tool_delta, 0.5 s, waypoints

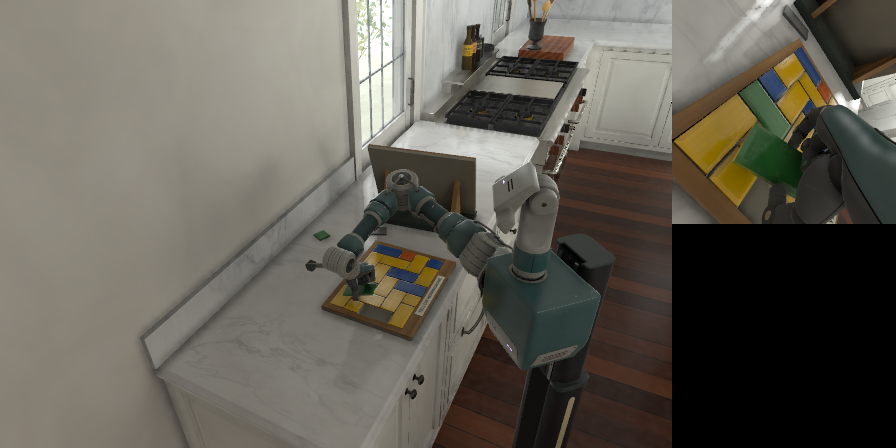R 11 1043 1183, 20 98 -7, 30 0 95, 26, tips 17 20 107, 16 75 107, 7 45 63, -10 43 56, -22 42 51. Base. Camera 1110, -4 55 83, 100 6 0

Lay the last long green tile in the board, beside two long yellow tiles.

R452467531506495523485t501513496i502486495m500500500r500500500l500500500 B500500500
